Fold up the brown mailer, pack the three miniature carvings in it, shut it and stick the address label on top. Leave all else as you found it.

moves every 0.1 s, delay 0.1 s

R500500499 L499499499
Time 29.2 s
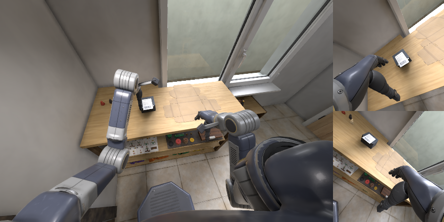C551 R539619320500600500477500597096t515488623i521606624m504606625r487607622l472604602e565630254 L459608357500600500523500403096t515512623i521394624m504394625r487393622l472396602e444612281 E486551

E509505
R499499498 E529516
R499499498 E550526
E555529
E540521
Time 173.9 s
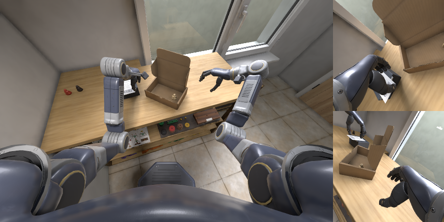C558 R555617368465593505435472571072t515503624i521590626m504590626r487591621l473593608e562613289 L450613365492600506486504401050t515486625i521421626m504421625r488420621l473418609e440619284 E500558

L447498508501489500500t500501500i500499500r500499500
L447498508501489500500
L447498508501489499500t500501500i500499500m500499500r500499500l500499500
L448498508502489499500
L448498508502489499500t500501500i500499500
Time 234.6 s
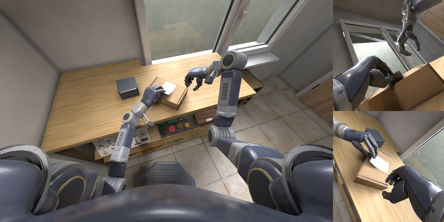C558 R528611359496600503424495565026t515526624i521567625m504568625r487568622l473570609e553616288 L491621357559541570474591469000t515461624i521448625m504448625r488452621l473451610e442631240 E500558

R461508525498500497500
R461509524498500497500
R462510523498500497500
R463516521498500496500
R466521518498500496500
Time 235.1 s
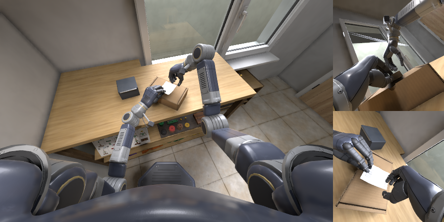C558 R508617372503600497424504565026t515526624i521568625m504568625r487568622l473570609e546608297 L491621357559541570474591469000t515461624i521448625m504448625r488452621l473451610e442631240 E500558

R479518511499500498500
R493512503 Lt499497499
R500509499
R501510498
R501511498i500501501
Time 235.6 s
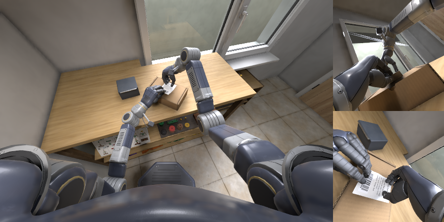C558 R500623377505600496424506565025t515526624i521566624m504567624r487568622l473570609e541605300 L491621357559541570474591469000t515461624i521448625m504448625r488452621l473451610e442631240 E500558

Rm501501501
Ri500503502m501502502
hold
R501510493i500505502m500503502
R498511489
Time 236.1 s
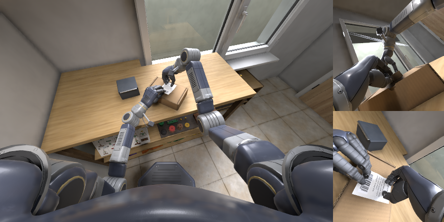C558 R500623377504600498424505565024t515526624i521564625m504566625r487568622l473570609e541606300 L491621358559540570474591469000t514461624i521448625m504448625r488452621l473451610e442631241 E500558

R496511486i500505501m500503502
R494512485i501505501
R494512485i501505501m500503502
R495512485 Lt501498499
R497512488i501505502 L500497499t500499500i500501500
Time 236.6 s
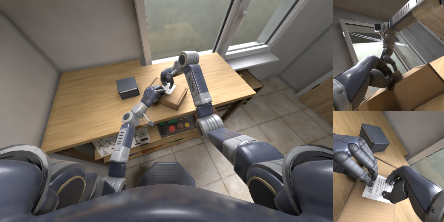C558 R497623373504600498424504565025t515526624i520567625m504566625r487568622l473570609e541608297 L491621357559541570474591469000t515461624i521448625m504449624r488452622l473451610e442631240 E500558

L500493499t499500500i500499500m500499500r500499500l500499500
Lt500501500i500498500m500497500r500498500l500498500
Ri502504501m500504501 L499496499t500501499i500496500m500495500r500496500l500496500
Lt501502499i500495500m500495500r500495500l499495500
Lt501503499i500493500m500492501r500487501l499487500
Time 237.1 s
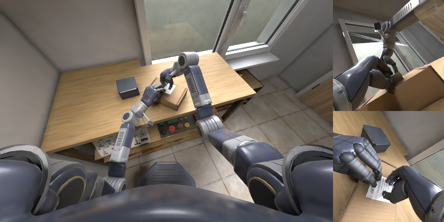C558 R497623371504600498424504565026t515526624i521567626m504567625r487568622l473570609e541609296 L491619357559541569474591469007t514467625i521445625m504446624r488449621l473449610e442631240 E500558

L497499496t501502499i500494500r500489500l500491500
L496500493t501501499m500495501
Ri501504501 L495500491l501496500
L495499491
L495498491t502495499
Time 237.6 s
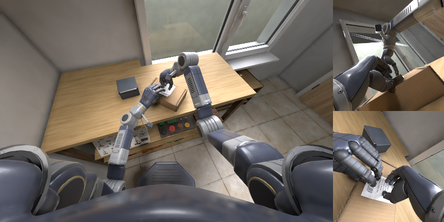C558 R496623371503600498424504565025t515526624i522566625m504567625r487568622l473570609e541609296 L489619355559541570474591469021t514474625i521438625m504438625r488438621l473437610e442631238 E500558

Rm499504502 L495498490t502494498
Ri499506501 L495498489t503492498
L495498489t503491498
Ri499507501
Rm500506502 L498498495t504491498
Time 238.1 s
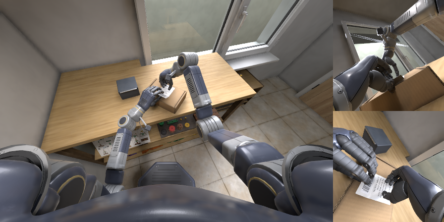C558 R496624370503600498424504564025t515526624i522566625m504566625r487568622l473570609e541609296 L487619351559540570474591469020t514473625i521438625m504438625r488437621l473436610e441630234 E500558

Ri499507502
Ri499508502m500506503 Lt501498500
Rm500506503 Lt498502501
hold
L501502502t499502501
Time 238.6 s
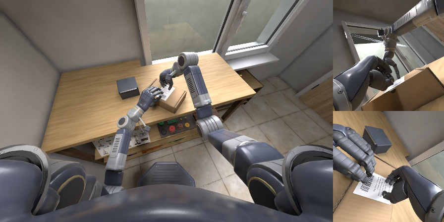C558 R496623371504600498424504564026t515526624i521567625m504567625r487568622l473570609e541609296 L487619351559540570474591469014t516467624i521438625m504438625r488437621l473436610e441630234 E500558

L501502502
L500502502
L500501501
hold
hold
Ri499508502 L492506491496501504500
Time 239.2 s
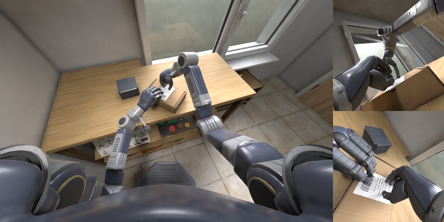C558 R496623371504600498424504564026t515526624i521567625m504567625r487568622l473570609e541609296 L487619351559540570474591469016t515469624i521438625m504438625r488437621l473436610e441630234 E500558

L483511482492503507500
L481515480491504507500
Rm501506503 L484518484492504507500
L494523496
R501513498 L502526506498501501500
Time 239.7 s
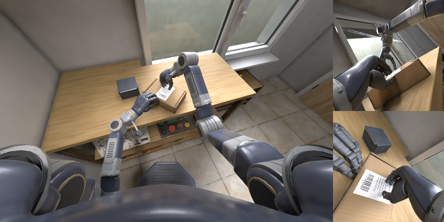C558 R496623371504600498424504564026t515526624i521567626m504567625r487568622l473570609e541609297 L480626343557554561463584461016t515469624i521438625m504438625r488437621l473436610e442629229 E500558

R499513494i499507501 L504517507
R495513488497501498500
R492513484497501498500 Lr499498501
R492513483497501498500m500505502 Lm500498501
R492514483i500503500 Lm500497501r499497501
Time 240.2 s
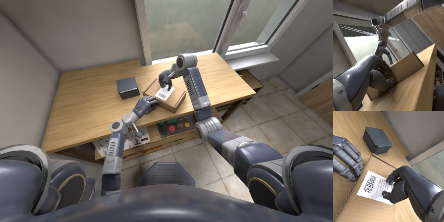C558 R494623368504600498425504566028t515526624i519570626m504569626r487568622l473570609e540611295 L480633344558555560462583460015t515469624i521438625m504440625r488439621l473436610e442629230 E500558

R492514482496500498500i501502500
R492513482496500498500i501500500 Lr499496502
R492513482496500498500m500503501 Lm500497502
R492513482496501498500i502498500
R492513482i502498500m500502501 Lm500497502
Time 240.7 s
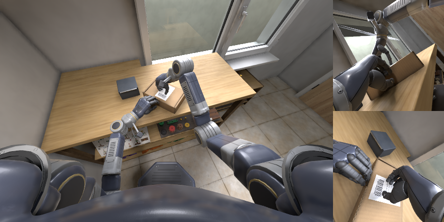C558 R490624361504600498427504568029t515526624i519572626m504569626r487568622l473570609e539614291 L480633344558556560462583460015t515469624i521438625m504439625r487439621l473436610e442629229 E500558

R493513482497500498500i502498501m501501502 Lr500496501
R493512483i502498501 Lm500496501r500495501
R496512488496500498500
Rm500502502
Lm500496502
